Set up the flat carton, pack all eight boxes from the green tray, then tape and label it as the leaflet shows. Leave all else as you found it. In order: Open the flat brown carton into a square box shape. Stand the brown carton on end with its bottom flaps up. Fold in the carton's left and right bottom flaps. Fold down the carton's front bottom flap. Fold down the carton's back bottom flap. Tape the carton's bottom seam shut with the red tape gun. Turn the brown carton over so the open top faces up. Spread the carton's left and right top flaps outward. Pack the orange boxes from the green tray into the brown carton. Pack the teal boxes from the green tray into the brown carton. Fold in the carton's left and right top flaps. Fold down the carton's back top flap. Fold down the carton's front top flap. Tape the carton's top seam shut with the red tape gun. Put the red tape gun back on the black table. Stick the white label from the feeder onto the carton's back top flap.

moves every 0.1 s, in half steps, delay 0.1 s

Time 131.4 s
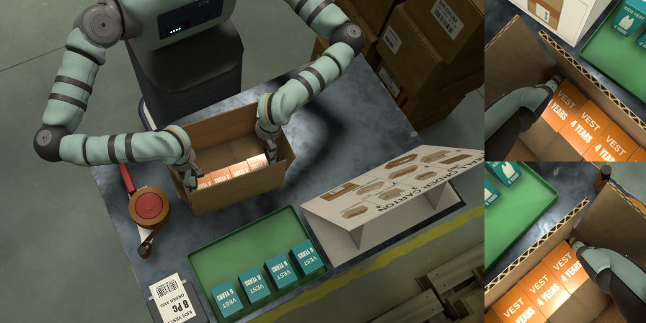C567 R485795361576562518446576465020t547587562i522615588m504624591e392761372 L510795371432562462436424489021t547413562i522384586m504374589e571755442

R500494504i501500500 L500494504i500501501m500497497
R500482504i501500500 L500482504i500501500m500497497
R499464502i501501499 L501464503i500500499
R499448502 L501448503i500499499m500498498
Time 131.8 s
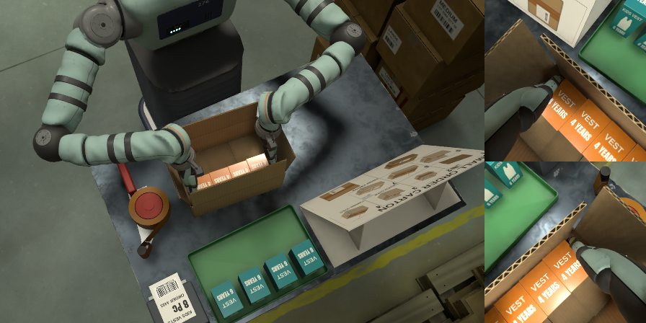C567 R484792361576562518446577465021t547587562i523616586m504626589e392759371 L510792371432562462436424489023t547413562i522384585m504371585e572753442

R499434502i500503496 L501434503i501498498
R499420502499500497500i500504495 L501420503499500502500i500497498m500501501
R497412501500500496500 L503410503498500504500i500497497
R497406503502498496500 L505406504497502505500e500458500
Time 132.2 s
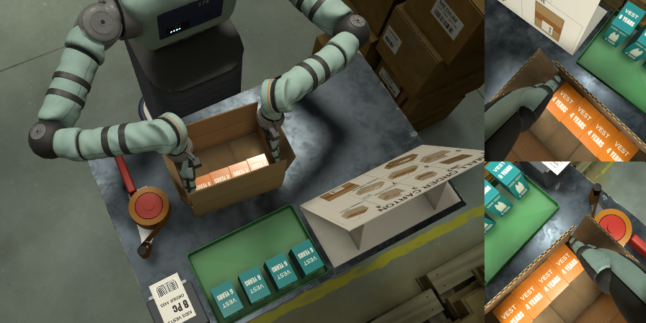C567 R484775361577561518447577465023t547587562i523619582m504626589e393750370 L510775371431561461437423490024t547413562i522381583m504371586e572743441

R496402500503498495500 L505402504497502505500e498460499
R495404491503498495500 L513404500497502505500
R493410481503498495500m500499500 L523410493497502505500
R493424477503500495500m500503496 L527426490497500505500
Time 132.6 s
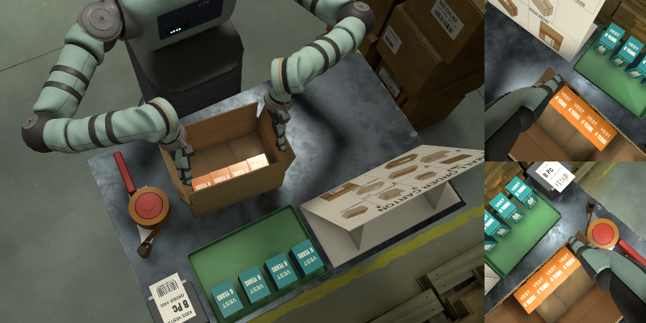C567 R483757359579558520450580465023t547587562i523620581m504626589e393742370 L512757371428558461440420492024t547413562i522380582m504371586e572736442

R493444477503500495500 L527446490497500505500
R495470487 L516470494
R499490497m500503496 L504488500
hold
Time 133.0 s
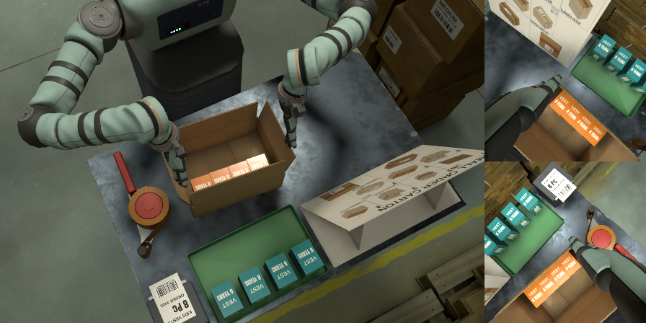C567 R482748355581555521453581467024t547587562i523620581m504626589e394736370 L516748368427555461442419493024t547413562i522380582m504371586e572729443

Rm500499500
Rm500503497
hold
hold
